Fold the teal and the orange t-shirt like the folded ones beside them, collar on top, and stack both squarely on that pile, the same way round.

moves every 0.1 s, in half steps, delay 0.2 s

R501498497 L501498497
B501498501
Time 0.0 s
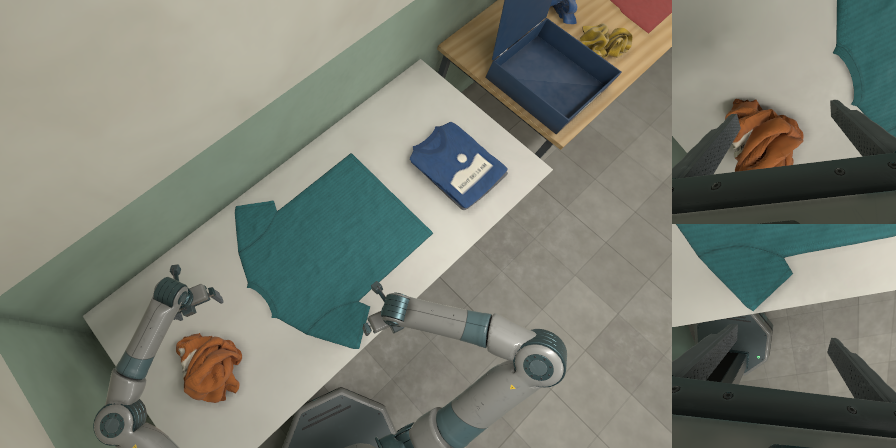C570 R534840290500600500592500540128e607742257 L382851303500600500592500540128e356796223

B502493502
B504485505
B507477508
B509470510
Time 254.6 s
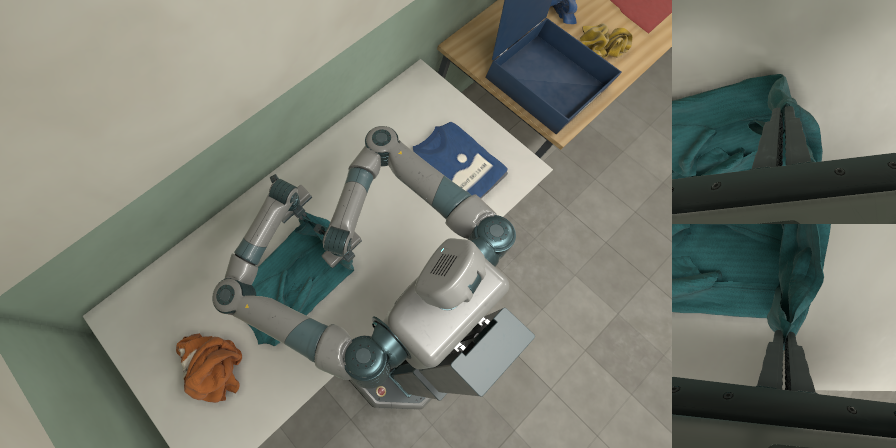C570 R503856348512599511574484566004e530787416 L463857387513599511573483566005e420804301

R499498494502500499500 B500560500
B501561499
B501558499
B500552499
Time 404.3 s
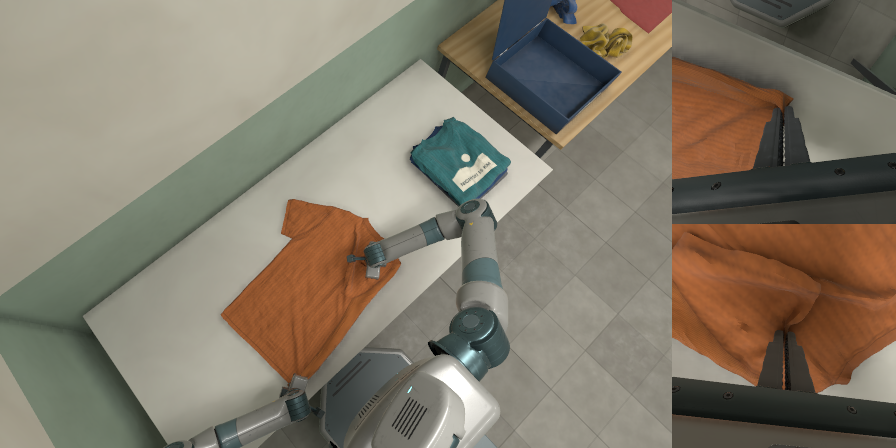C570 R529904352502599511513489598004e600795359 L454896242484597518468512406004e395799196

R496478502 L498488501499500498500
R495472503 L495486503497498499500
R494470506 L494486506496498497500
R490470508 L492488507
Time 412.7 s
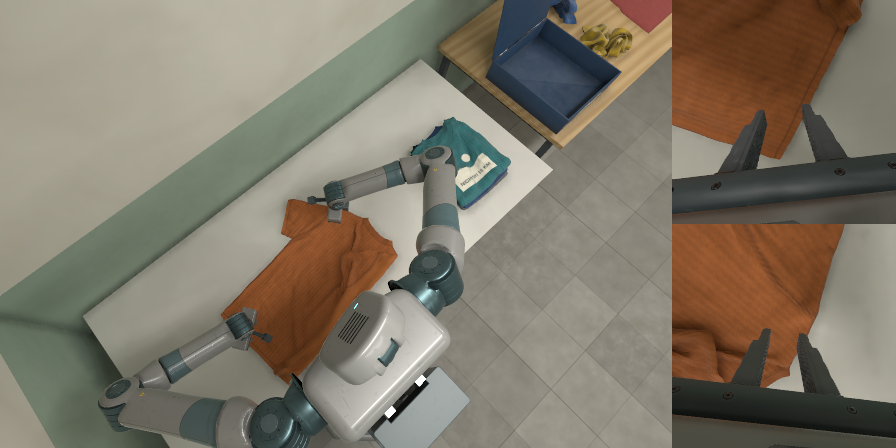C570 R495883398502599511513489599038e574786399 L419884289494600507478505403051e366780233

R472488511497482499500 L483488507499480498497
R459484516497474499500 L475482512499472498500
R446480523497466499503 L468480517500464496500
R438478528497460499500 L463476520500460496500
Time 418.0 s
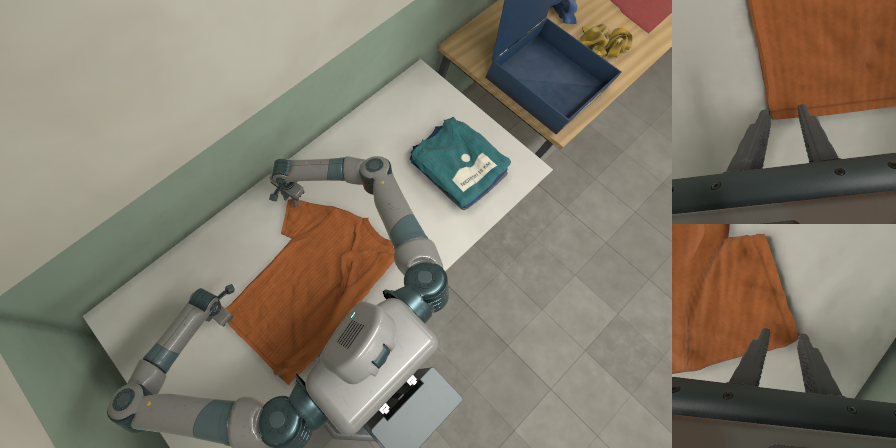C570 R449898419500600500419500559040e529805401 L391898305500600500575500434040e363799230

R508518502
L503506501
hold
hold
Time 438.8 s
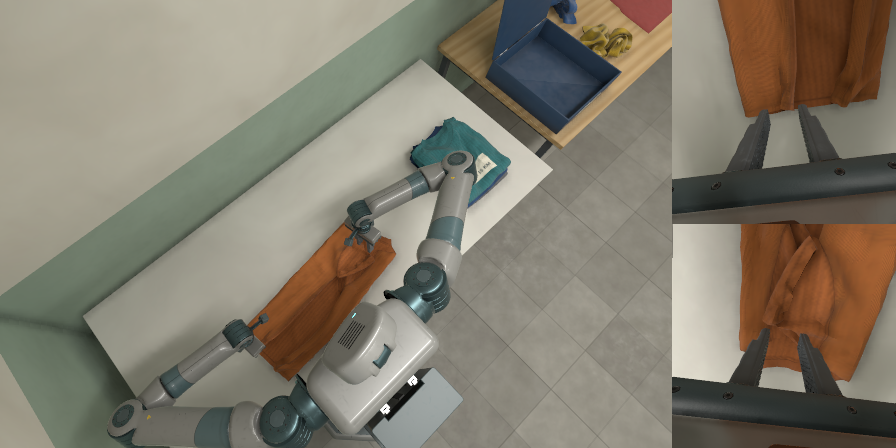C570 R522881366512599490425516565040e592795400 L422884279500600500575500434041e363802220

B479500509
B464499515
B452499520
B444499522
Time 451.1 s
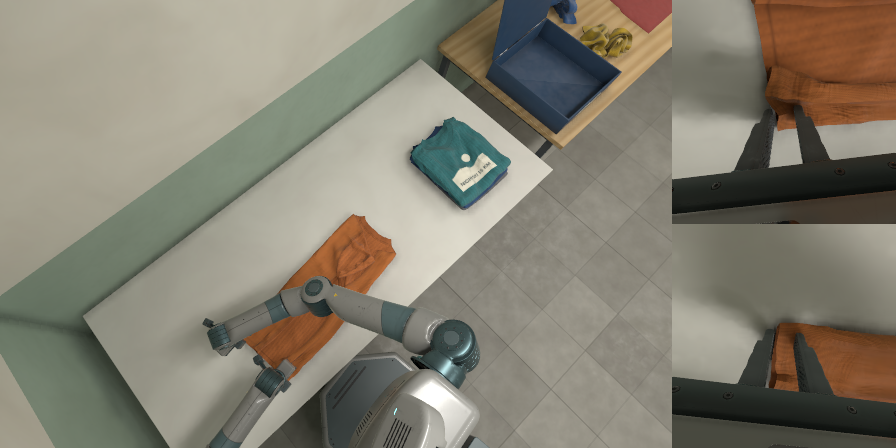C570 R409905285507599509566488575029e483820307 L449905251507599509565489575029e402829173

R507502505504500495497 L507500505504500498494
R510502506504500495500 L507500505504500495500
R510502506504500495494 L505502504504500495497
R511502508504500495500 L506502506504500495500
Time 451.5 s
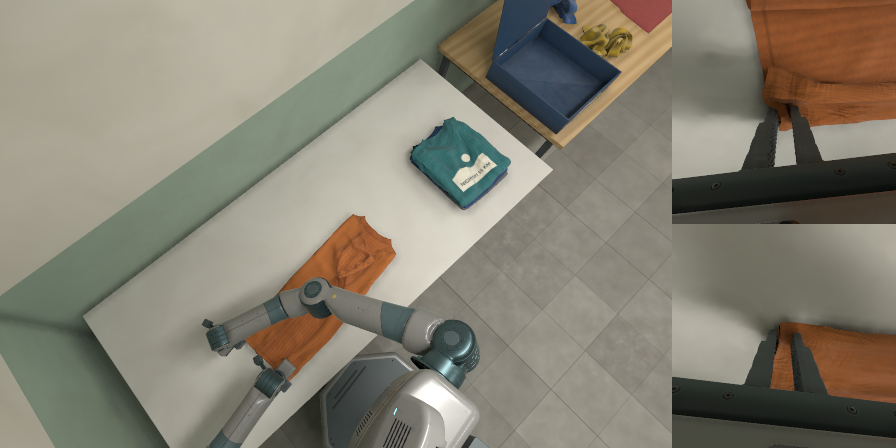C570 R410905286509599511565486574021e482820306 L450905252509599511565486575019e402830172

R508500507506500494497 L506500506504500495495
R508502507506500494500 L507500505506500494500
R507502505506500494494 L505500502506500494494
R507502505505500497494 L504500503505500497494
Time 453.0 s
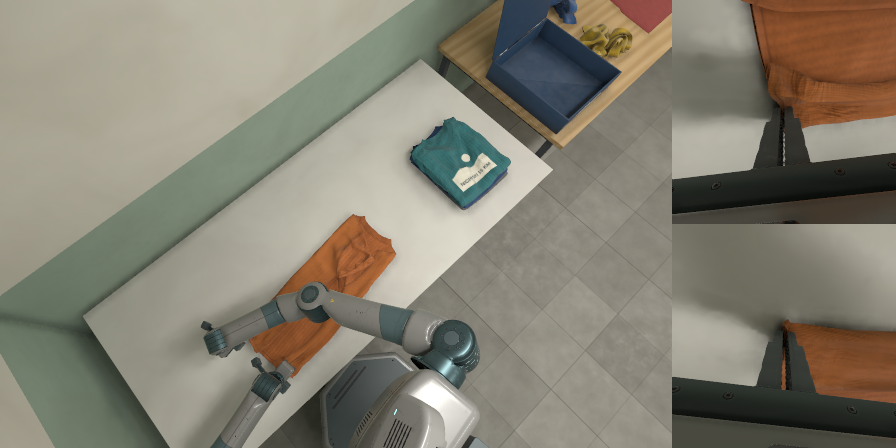C570 R411905287514598516564479573006e480819302 L450905253513598516564479574004e402830169

hold
hold
R504504503
hold
hold
R505502502
hold
hold
hold
R504504503
hold
hold
R504502503
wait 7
R505504502
hold
hold
R504502503
hold
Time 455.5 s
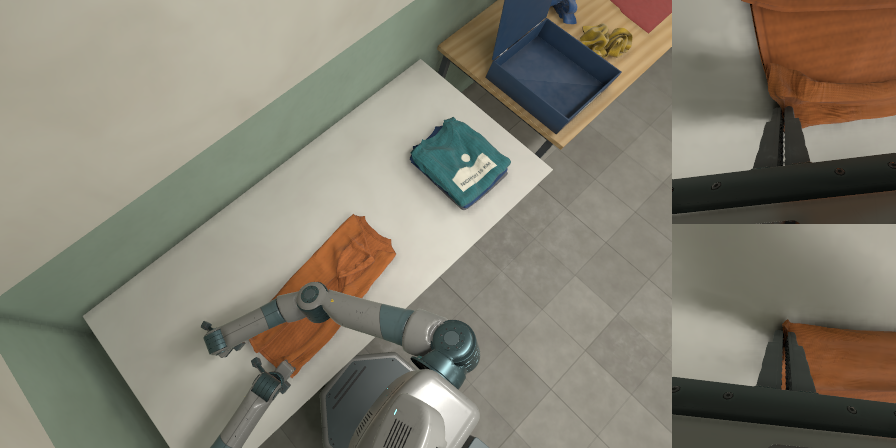C570 R411905287514598516564479573006e480819302 L450905253513598516564479574004e402830169

hold
R504504503
hold
hold
R504502503
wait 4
R505504502
hold
hold
R504502503
hold
hold
R504504503
hold
hold
R506500503 L504498500
R508496507 L506494503
R513490511 L509488509498500501500
R515480515498500501500 L514480513
R520468519 L519470517
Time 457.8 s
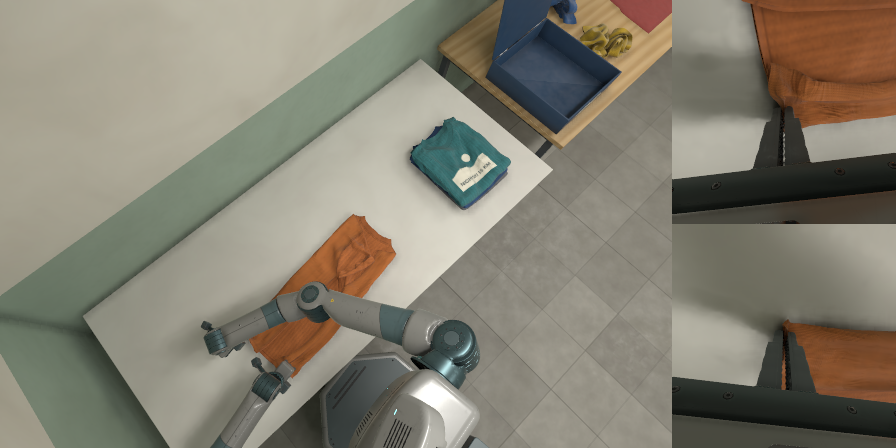C570 R411905287514598516564479573005e481819303 L451905253513598516564479574004e402830169

R524458523 L523460521498500501500
R530452529498500501500 L528452526
R534448532496500502500 L533448530496502502500
R535448535496500502500 L535448533
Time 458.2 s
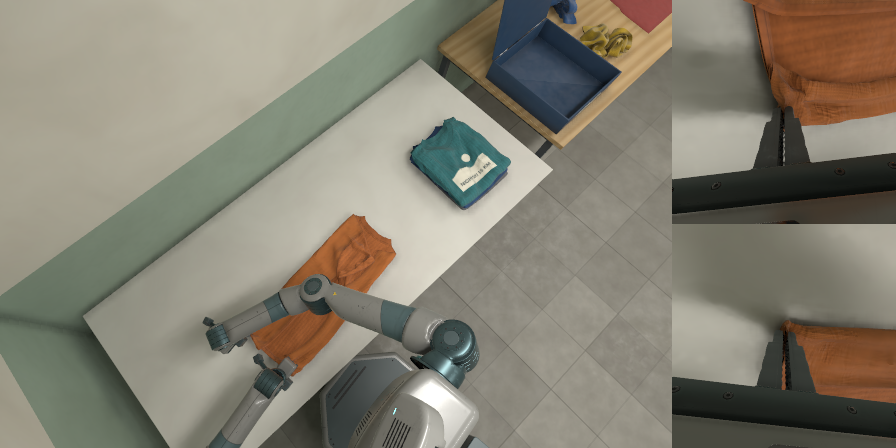C570 R413901290513598516564479574005e483818309 L453901256513598515564480574004e402830173

R537448539495500503500 L535448535495500503500
R538448540495500503500 L535450535495500503500
R540450540495500503500e538480564 L538450536493500504500
R539450538495500503500 L536450537494500506500
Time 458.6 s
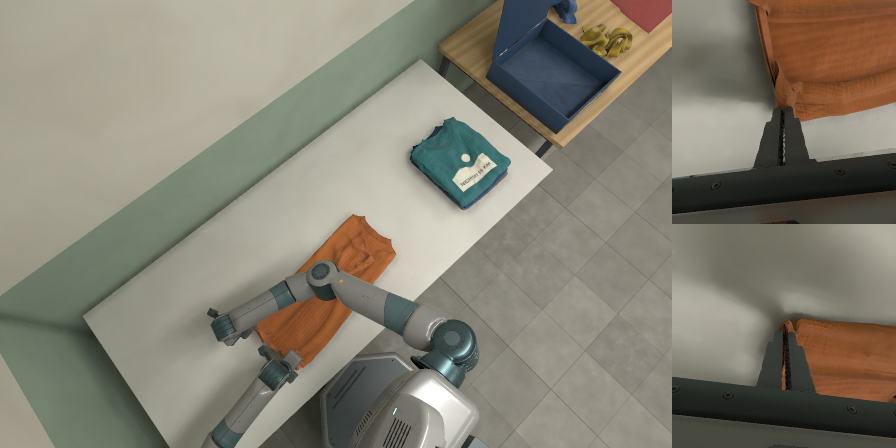C570 R418893296512598514565482574005e488816320 L458892261512598514564482574004e402829183

R540452540495500503500 L538452536494500506500
R540454540494500506500 L536454537494500506500
R540456540 L538456536e513482582
R537460539495500503500 L535460535496500505500
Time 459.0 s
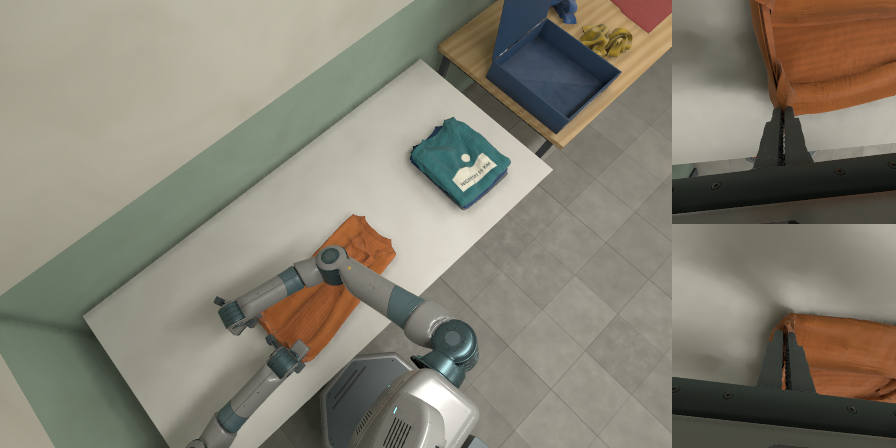C570 R424885302510599511565485575005e495813331 L463885267509599510565486575004e403828196

R535464533495500503495 L532466533496500505500
R530472529 L526472527
R524476523496500502500 L522478520496500502500
R519484517 L517484514
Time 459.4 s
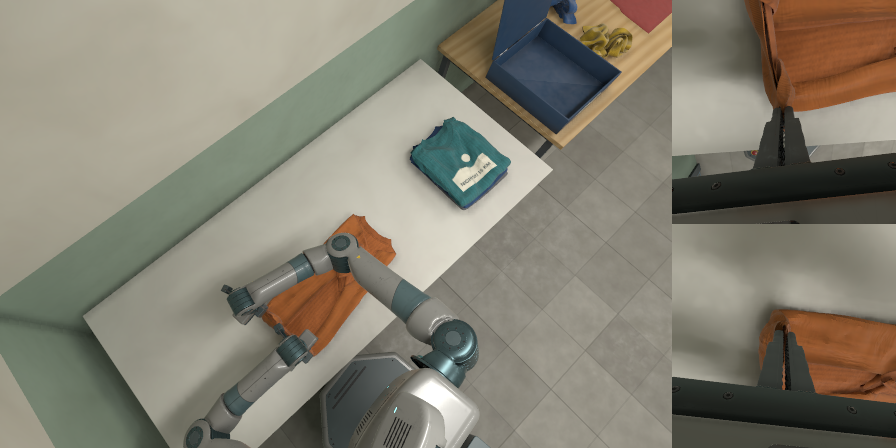C570 R429879308507599509565489575004e502811339 L468879272507599508565489575004e405825209

R512488509498500501500 L512488509498500501500
hold
hold
hold
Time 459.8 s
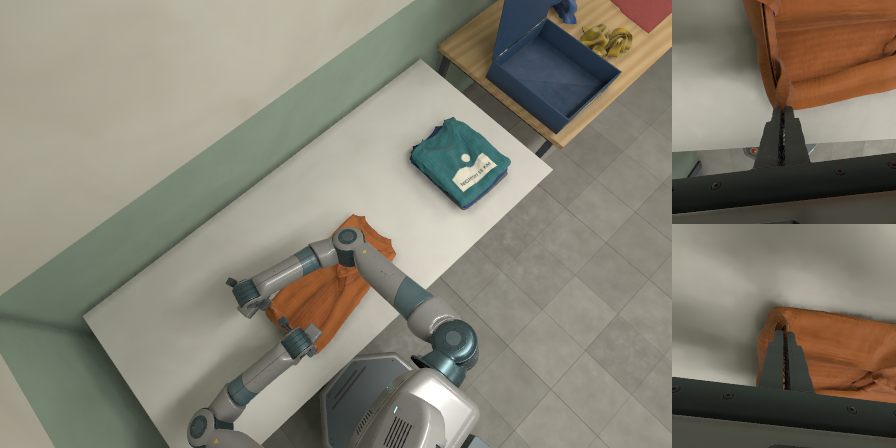C570 R433876312506600506565491575003e506811343 L471875276506600506565491575004e407824215

hold
hold
hold
R501498497
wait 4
B500495500
B500486500
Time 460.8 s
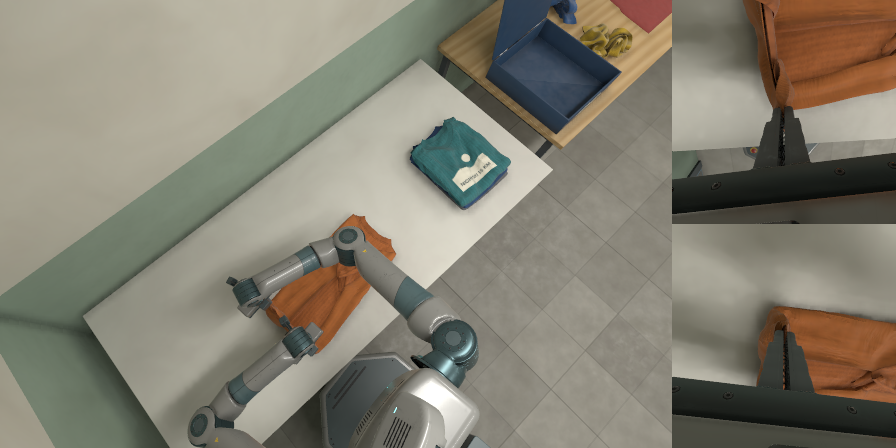C570 R433875312506600506565491575003e506810343 L472875277506600506565491575004e408824216

B500476500
B500467500
B500458499
L504498503 B499451499
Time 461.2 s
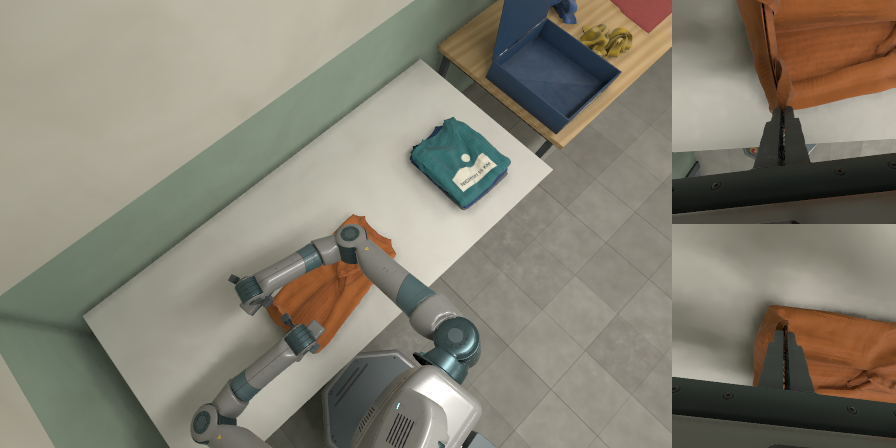C570 R436875315507600507565491575003e510810348 L475875280507600506565491575004e411824220

B499445500
B500440500
B500436499
B499434499
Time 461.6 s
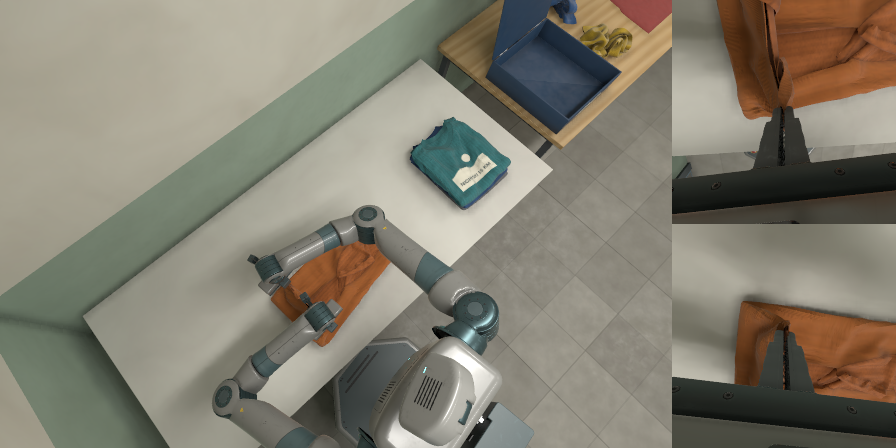C570 R451875332506600506565491575003e524810364 L489875297506600506565491575004e425824236

B499433499
B500433499
B500435499
B500438500
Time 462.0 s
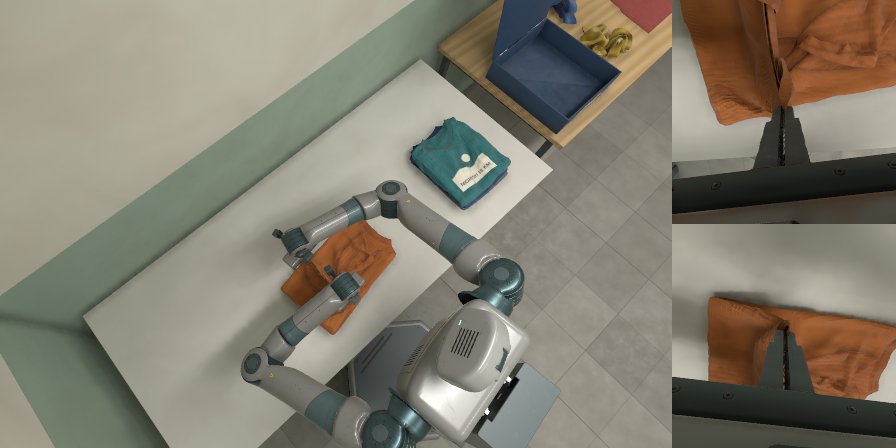C570 R467875352506600506566491575003e543810385 L506875316506600506565491575004e444824258

B500443500
B500449499
B499456499
B499464500
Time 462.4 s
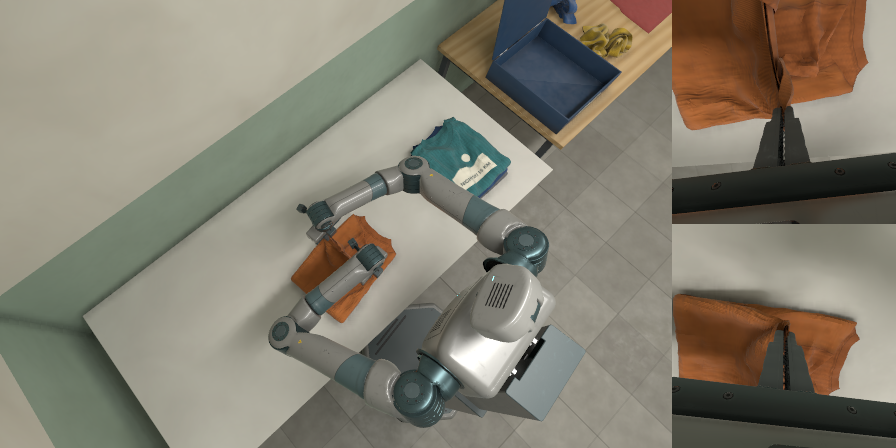C570 R486875374506600506566492575003e561810406 L525875338506600506566492575004e462824279

B500473500
B500483500
B500493500
hold
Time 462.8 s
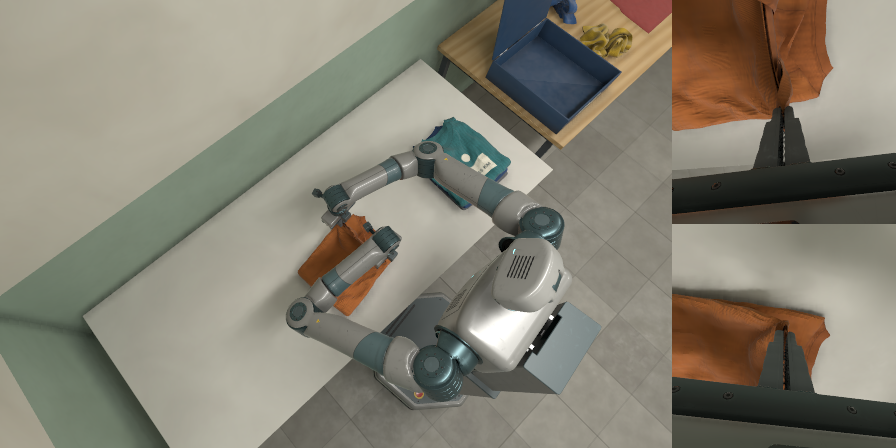C570 R500875388506600506566492575003e573810419 L538875353506600506566492575004e473824291

hold
hold
hold
hold
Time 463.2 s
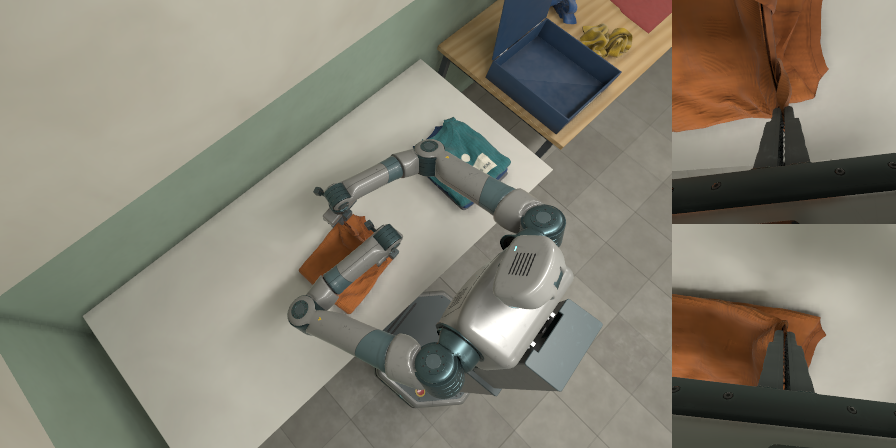C570 R500875389506600506566491575003e574810420 L538875353506600506566491575004e474824293

hold
hold
hold
hold
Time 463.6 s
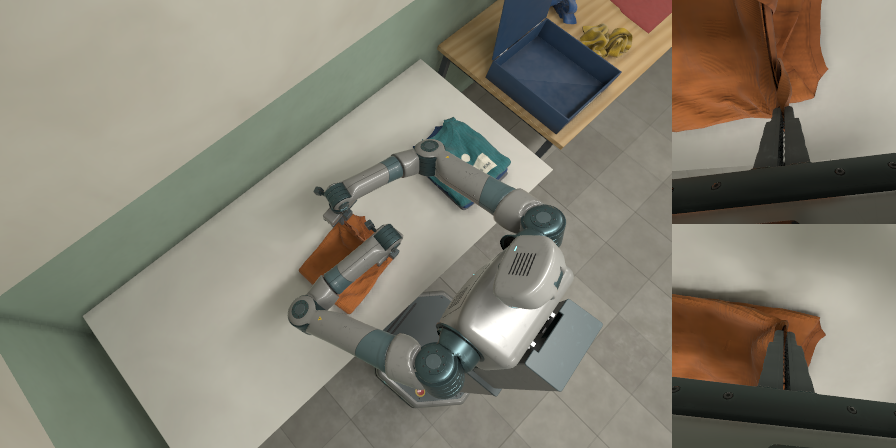C570 R501875390506600506566491575003e574810420 L539875354506600506566492575004e474824293

hold
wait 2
R505500502 L503500501
R507502505 L506504503
R512508509499500503500 L512510509499500503500
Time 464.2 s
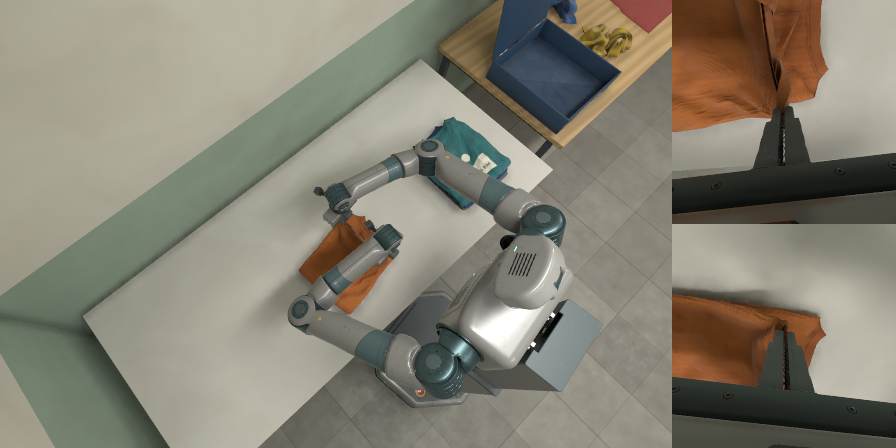C570 R500875389506600506566491575003e574810420 L539875354506600506566491575004e474824293

R518514515497500504500 L517516514497500504500
R525524520496500505500 L521524521496500505500
R531532526494500506500 L525532525494500506500
R532538528494500506500 L526540527495500507500
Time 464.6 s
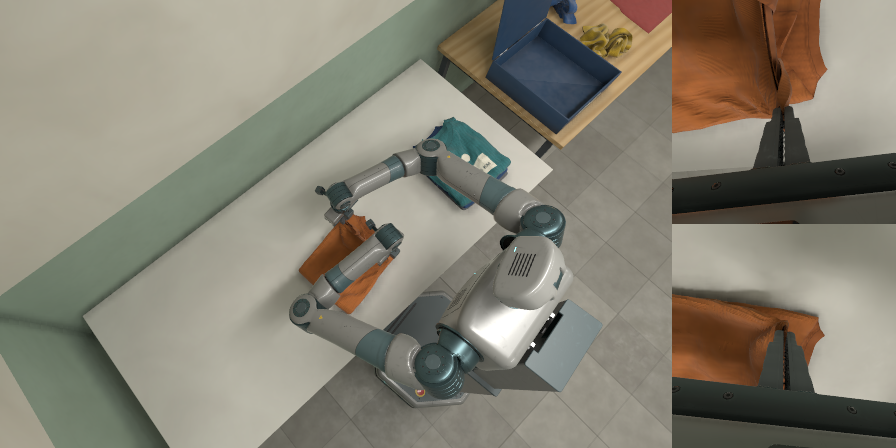C570 R502877391505600506566492575003e576811421 L540877355506600505566492575004e475825295

R531540526494500506500 L525544525495500507500
R526544522494498506500 L522546520495500507500
R522546520494498506500 L518548515495498507500
R519550514494500506500 L514550513494500506500
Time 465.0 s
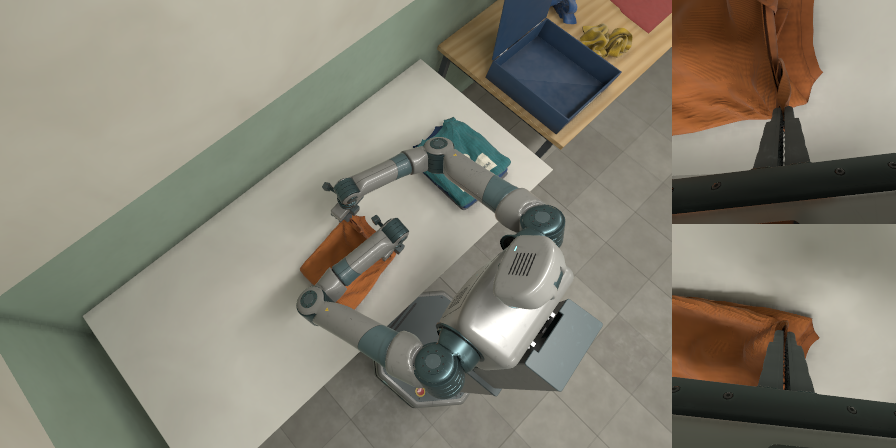C570 R506883395502600502566497575003e584815425 L544883359502600502566497575004e481827301

R516552512495500507500 L510552510496500505500
R515554510495500507500 L509554509496500505500
R513554507494500506500 L507554505496500505500
R509548504494500506500 L506548503496500505500
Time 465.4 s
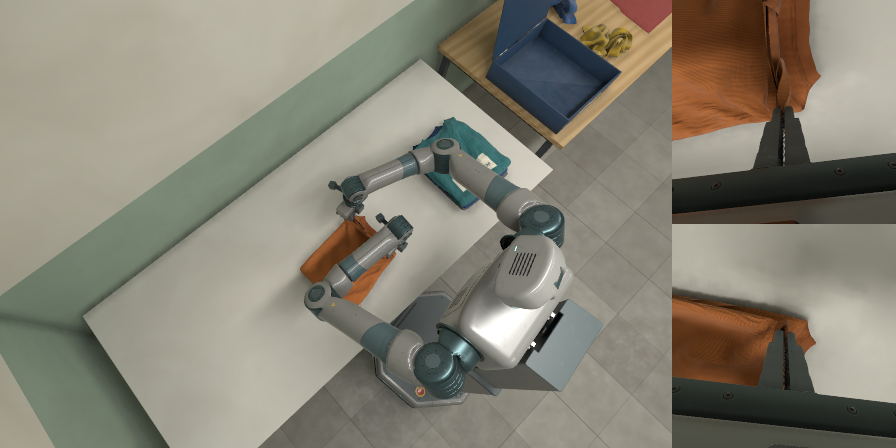C570 R509891398499600499566501576003e590819426 L546891362499600498566502575004e486831305

R507540501496500505500 L503540501496500505500
R503528501497500504500 L502528499
R502520499 L501518497
L501510497
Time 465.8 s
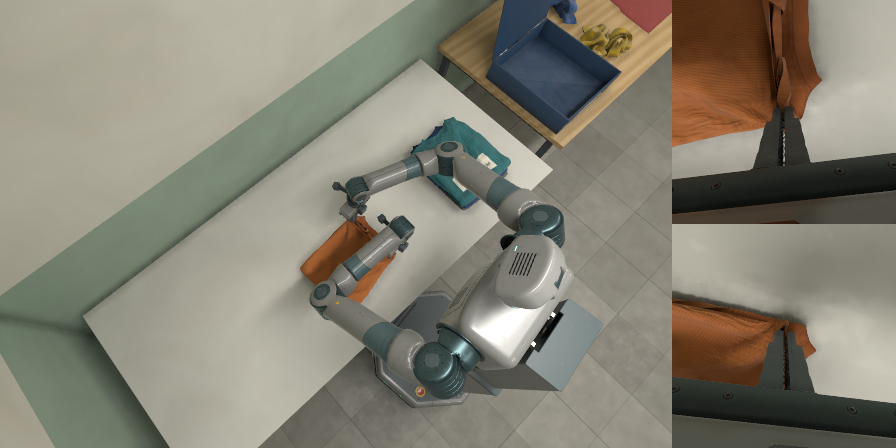C570 R511899400496600496565506575003e595824426 L547899363496600496566506575004e490834306

R502504499500500500511 L502504499498500501510
R505502502 L504502503
R507500505500500500510 L507500505500500500511e504494511
R508500507 L509500509
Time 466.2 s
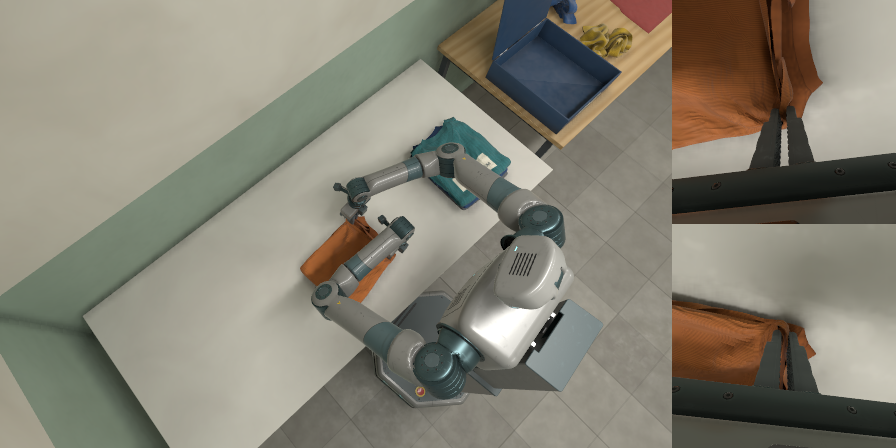C570 R511902400495600495565507575009e596825426 L547902363496600495566507575009e491835306

R509498509500500500510 L509500509501500502510
R511498508e507492508 L512500509
R511498508500500500509 L509500509500500500509
R510498510 L509498509
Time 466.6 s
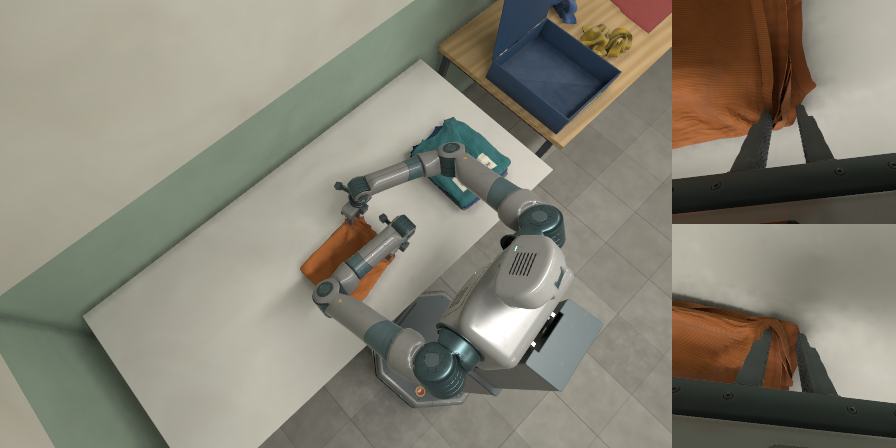C570 R512902401496600495565507575034e597825426 L548902364495600495566507575035e492834308

R509500509 L509498509
hold
R504498503
hold
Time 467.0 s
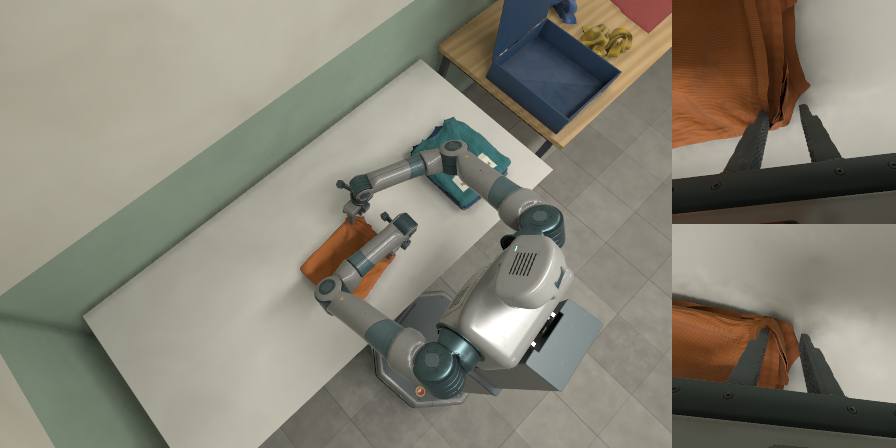C570 R514902403496600495565507575043e599824428 L550902366495600494566507575044e493834310

hold
hold
R501498497
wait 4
L500500496
R501504497496500505500 L500506496497500504500
R500512496491500509500 L500512496491500509500
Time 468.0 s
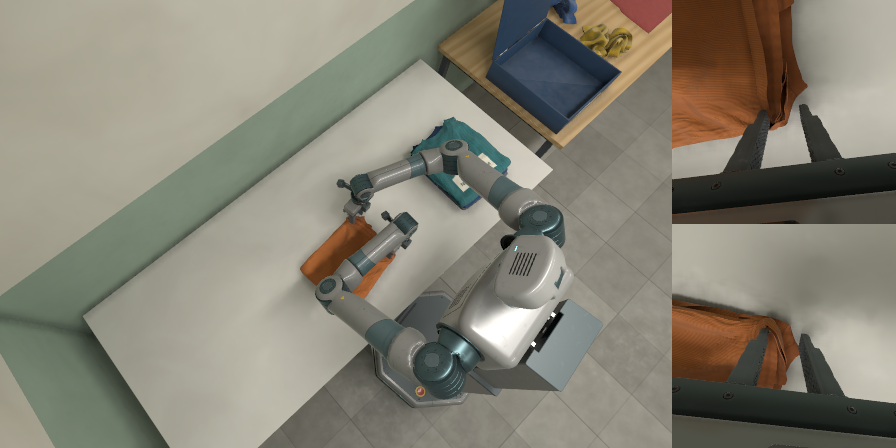C570 R514902403496600495565507575043e599824428 L550902367495600494566507575044e494834310

R500516496486500512500 L501516497488500511500
R500514496485500515500 L501514497485500515500
R499512498488500511500 L498510496488500511500
L498504496
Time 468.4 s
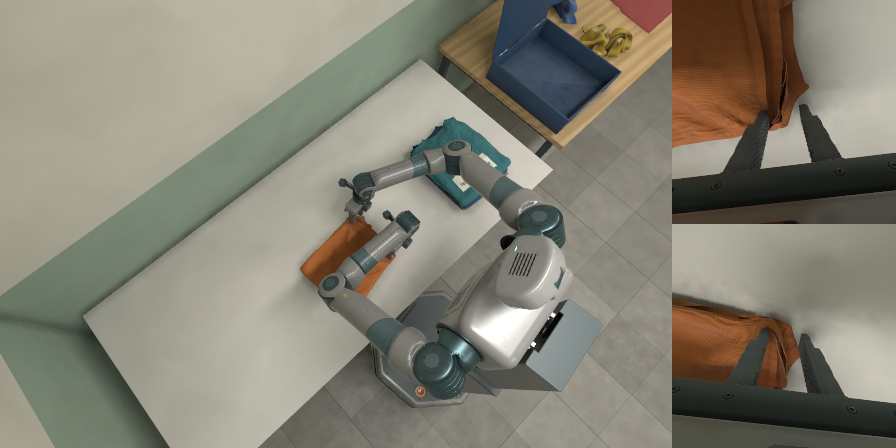C570 R514904403491599489565514575043e602825428 L550904366491599490565514575044e496834312

L498502496
R501506497500500500493 L498502496500500500495
R500504496498500501500 L498504496498500501500
R497502495497500504497 L497504495497500504496
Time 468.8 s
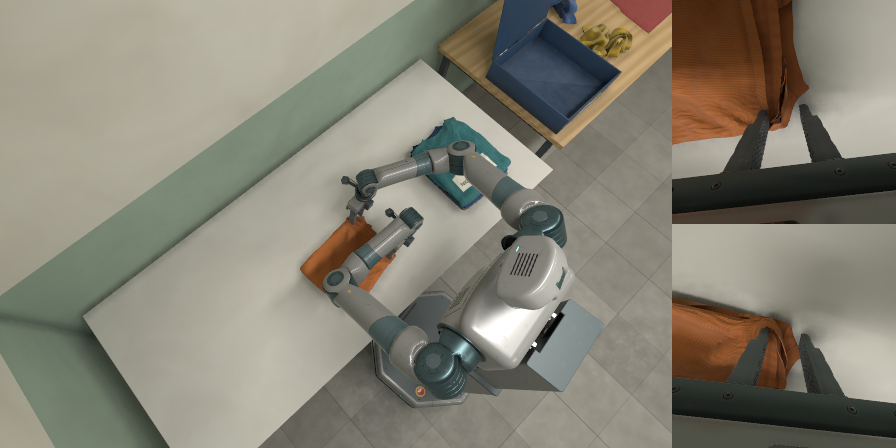C570 R514904403487598485564519574043e605826429 L550904366487598486564519574043e499834316

R496502493496500505500 L496502493496500505493
R496502493496500505494 L495502491496500505492
R495502491496500505500 L495502491496500505500
R495502491494500506496 L495502491496500505497
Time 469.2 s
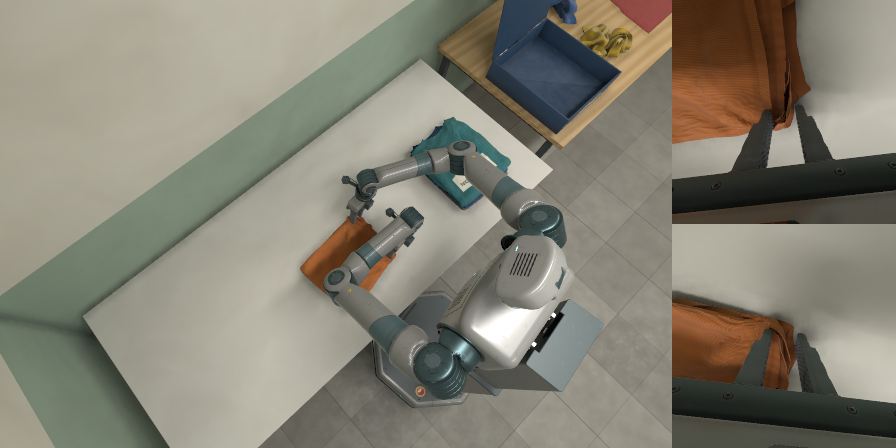C570 R514904403486598484564522574028e606827429 L549904366485598484564522574028e500834316

R495502491494500506500 L495502491494500506500
R496500493492500507495 L495502491492500507495
R495502491491500509500 L495502491490500508500
R495502491491500509495 L495502491490500508495
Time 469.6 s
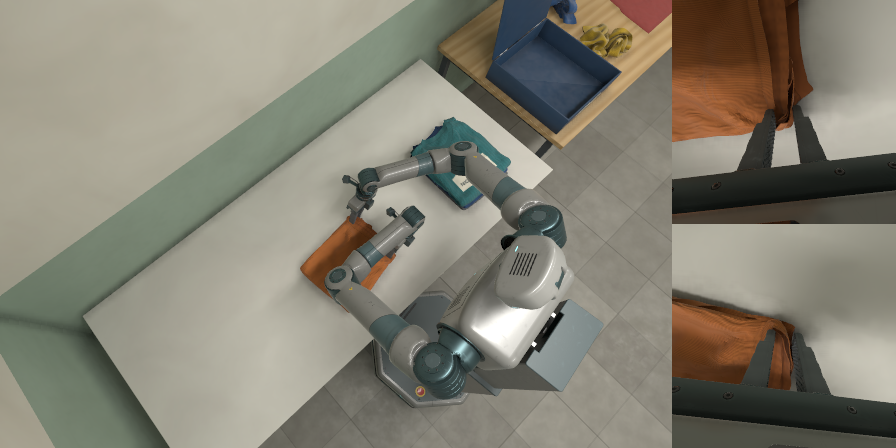C570 R513904402483597481563526573020e607828429 L549904365483597481563526573021e501833318

R497502490490500510500 L494502489489500509500
R497500490488500511492 L494502489488500511492
R496500493488500511492 L493502492488500511492
R496502493489500509495 L495502491490500510500
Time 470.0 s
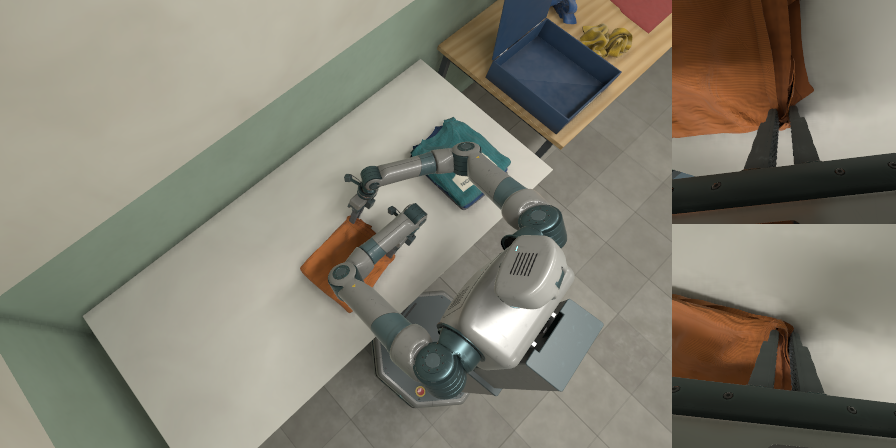C570 R512904401479595476562532572016e610829429 L548904364479595476562532572016e503833320

R497502495492500507500 L496502493492500507500
hold
hold
L497504495
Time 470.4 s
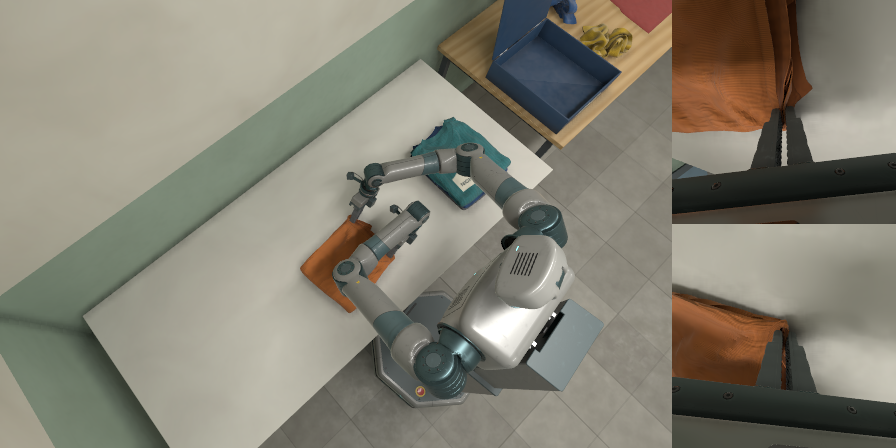C570 R512904401473591470560540569006e613830429 L548904364473592470560540569007e507832323

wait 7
R499500494 L497500495e495494503
R498494492 L496496493e489484506
R493486488 L491486489e481470511
R490476485 L491476487e473456513
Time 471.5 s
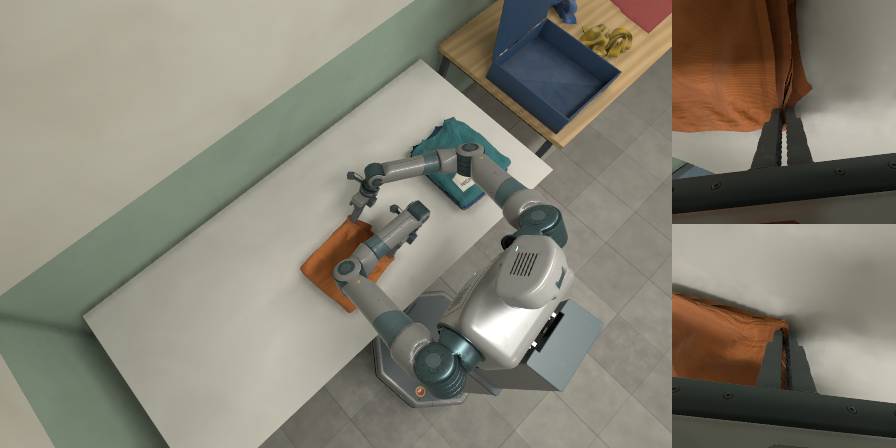C570 R512904401473591469560541569006e614830429 L548904364473591470560540569007e507832324

R489468483 L489468483500500500495e468446516
R489464483 L487464484e467440518
R489464483 L488464482e467438518
R488464482 L489464483e468436517
